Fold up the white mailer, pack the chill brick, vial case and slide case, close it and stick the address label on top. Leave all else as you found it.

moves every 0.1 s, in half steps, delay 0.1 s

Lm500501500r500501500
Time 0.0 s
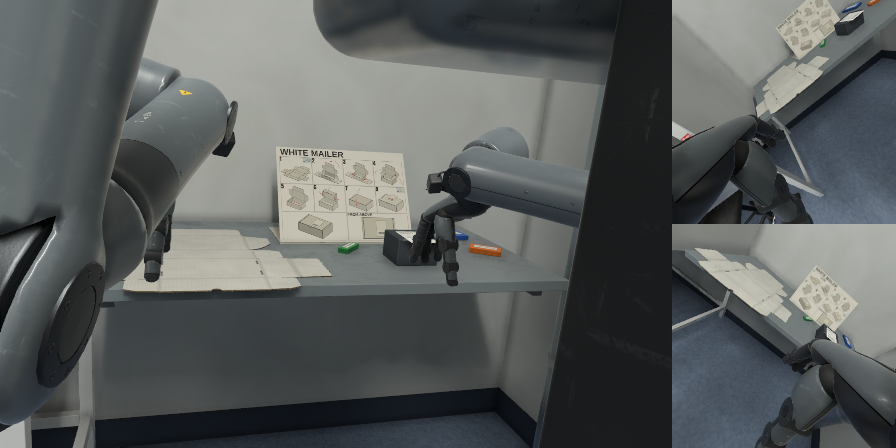C513 R545563465500600499473501596096t517487622i529606624m506607625r482607621e604518368 L447551412500600500527500404096t517513622i529394623m506393625r482393621e461521302

R487516496504506507500t500503501i500499501m500499500r500499500 L513514514495494503500t500496501i500504501m500505500r500505500
R466542488512516518500t500508502i500496501m500497500r500497500 L529536537488486507500t500495501i499505501r501506500
R451560482516522525500t500502501i500499500m500499500 L549534533487486509500t500490501i499509501m500510500r501509500
R447564481518522526500t500511502i499493502m500494500r500496500e450522442 L563510503495494505500t500487501i499512500m500512500r501512500e514504508
R447558473520522524500t500499500i500498501m500496500e457516446 L564482470504504499500t500486500i499512500m500512500r501512500e506496462
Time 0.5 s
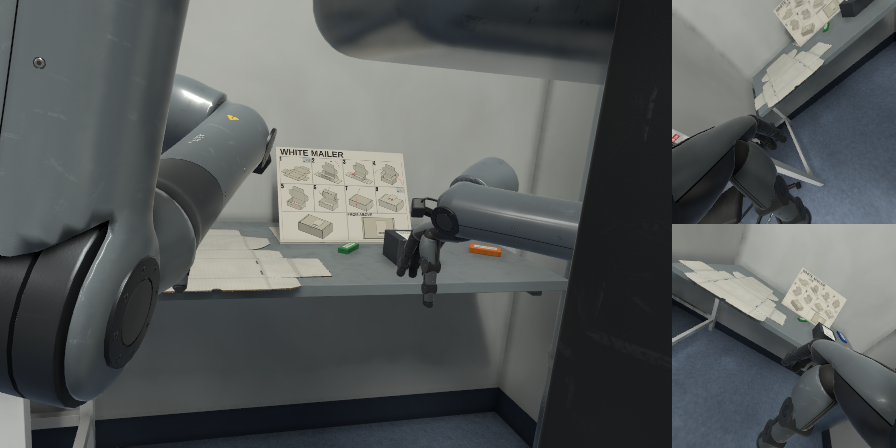C513 R536574463486598510488488599094t517493624i529602624m506604625r482603621e596522359 L456556416496600492534494406081t517502624i528405625m506404625r483404621e466523308

R448550463525522524500t500499500m500499500r500499500e463512448 L554464449512514493500t500498500i500499500m500501500r501506500
R449534452528518518500t500499499i500498499m500497500r500496500e466508445 L536466454513514491500t500488500i500505500m500504500r500505500
R456518444532514511500t500506501i500498500m500498500r501494500e480504446 L517484478t500497500i500504500r500502500
R468496445532508497500t500515502i500494501m500495500e508500465 Li500504500m500505500r500503500
R484478454528502483500t500503500i500498500m500496500e533498486 L501502504t500498500i500501500m500501500
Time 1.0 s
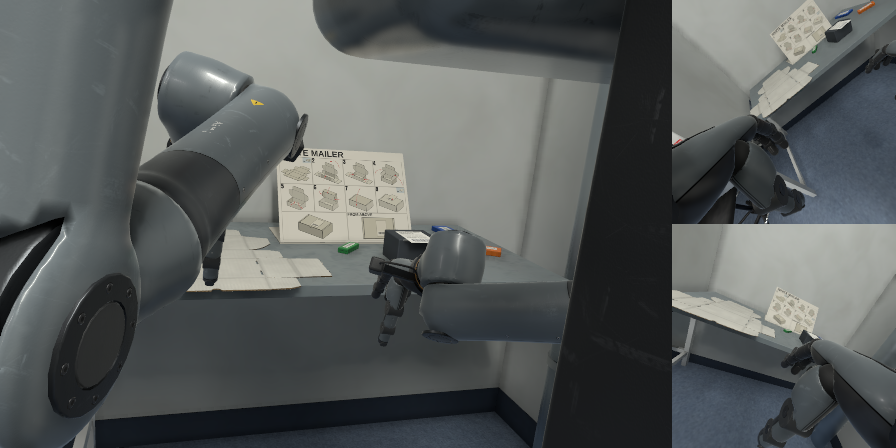C513 R523581451479590538504462592083t517499625i528598625m506599625r483597621e590524346 L464550408500600500527500404063t517492624i527413625m506412625r484412621e467521298

R501462467522498473500t500500499i500497499m500495500r500497500e540496505 Lt500501500i500501500m500502500
R511462476514496465500t500497498m500495500r500496500e528496504 Li500502500
R515462483506494462500t500501499i500497499m500495500r500495500
R517466492500496463500t500504500i500497500m500498500r500495500
R526464497491494464500t500515501i499491501m500495500r500495500
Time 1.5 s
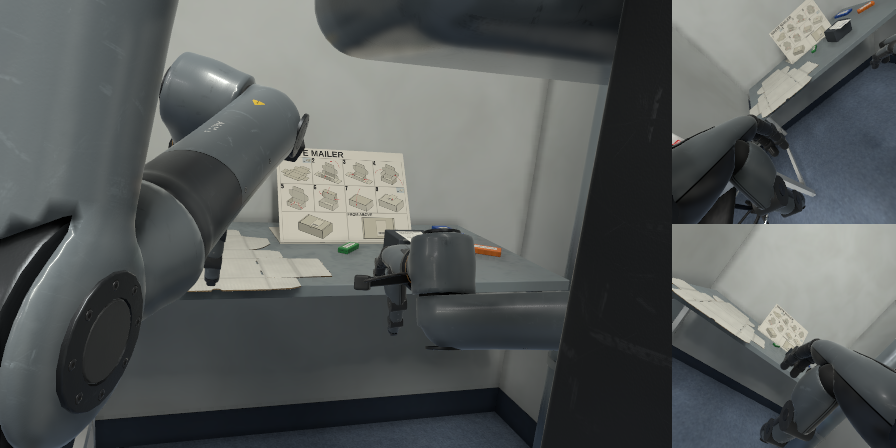C513 R527571445505588547487453588074t517502624i528593624m506592625r483591621e595523345 L464550408500600500527500404062t517492624i527414625m506413625r484414621e467521298

R535460495480494469500t500503500i500496500m500497500r500498500
R545456488470494481500t500502500i500496500m500495500r500497500
R550452479466492495500t500505500i500496500e527494487
R549452472465492505500t500499500i500499500
R547454467464492511500t500507500i500495500m500498500
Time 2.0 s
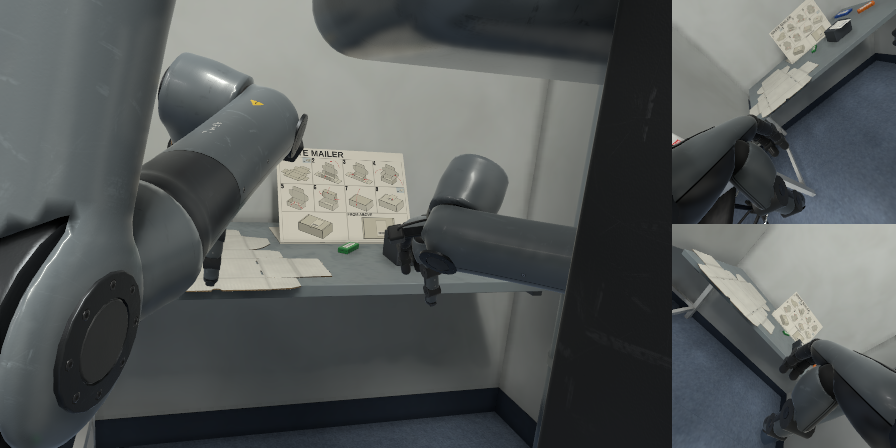C513 R538560440513596524476480595059t517511624i527585625m506587625r484587621e601522341 L464551409500600500527500404062t517492624i527414625m506413625r484414621e467521298

R543454464465494515500t500496499i500501500m500499500
R541456466466494517500
R530466475475496514500m500501500
R514484487488498507500t500498500
hold
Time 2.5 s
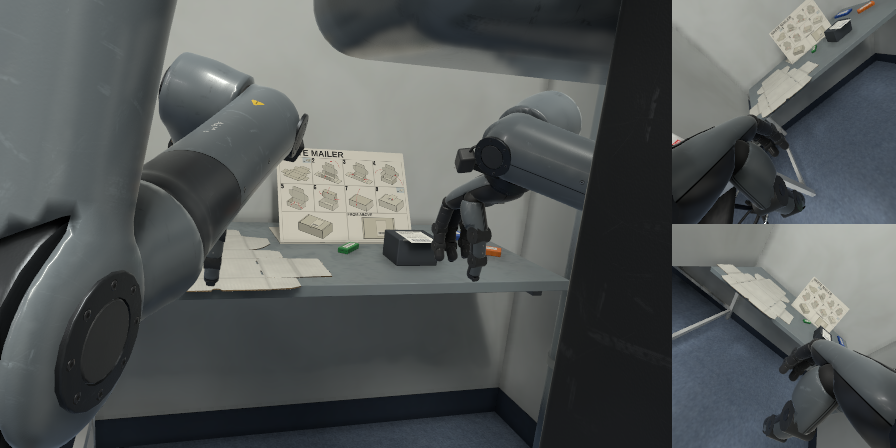C513 R546550432500600500472500596063t517507623i527586625m506586625r484587621e607520338 L464551409500600500527500404062t517492624i527414625m506413625r484414621e467521298

hold
hold
hold
B502500501
B511500506
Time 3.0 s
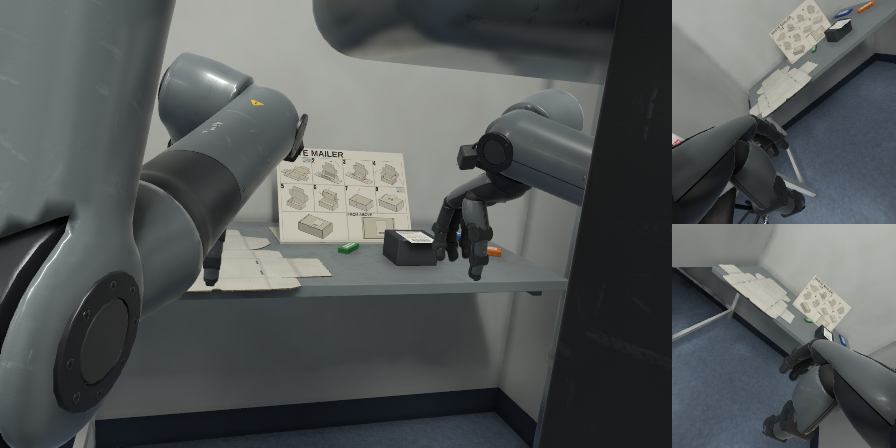C513 R546550432500600500473500596063t517507623i527586625m506587625r484587621e607520339 L464550409500600500527500404062t517492624i527414625m506413625r484414621e467521298

B525500516
B540501526
R492506512 B550502532
L493506510 B553502532
B548501527
